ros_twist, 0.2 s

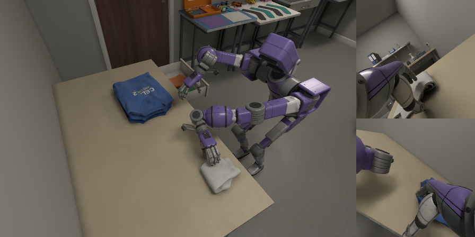R 592 -179 933, 0 0 -100, 100 0 0, 96, tips 15 -12 123, 21 102 125, 4 106 125, -12 107 121. L 706 187 840, 8 57 -82, -12 -81 -58, 62, tips 15 -8 124, 21 -85 126, 4 -85 125, -13 -86 122. Base. Camera 1107 576 1697, -34 -59 -73, -88 48 2

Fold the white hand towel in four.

right_twist: {linear: {x: 0.000, y: 0.000, z: 0.000}, angular: {x: 0.00, y: 0.00, z: 0.00}}
right_gripper: {position: 0.096}
right_thumb: {thumb_x: 0.000, thumb_y: 0.000, thumb_z: 0.000}
right_index: {index_x: 0.000, index_y: 0.000, index_z: 0.000}
right_middle: {middle_x: 0.000, middle_y: 0.000, middle_z: 0.000}
right_ring: {ring_x: 0.000, ring_y: 0.000, ring_z: 0.000}
left_twist: {linear: {x: 0.004, y: 0.021, z: -0.013}, angular: {x: -0.01, y: 0.01, z: -0.11}}
left_gripper: {position: 0.062}
left_thumb: {thumb_x: 0.000, thumb_y: 0.000, thumb_z: 0.000}
left_index: {index_x: 0.000, index_y: 0.000, index_z: 0.000}
left_middle: {middle_x: 0.000, middle_y: 0.000, middle_z: 0.000}
left_ring: {ring_x: 0.000, ring_y: 0.000, ring_z: 0.000}
cmd_vel: {linear: {x: 0.000, y: 0.000}, angular: {z: 0.00}}
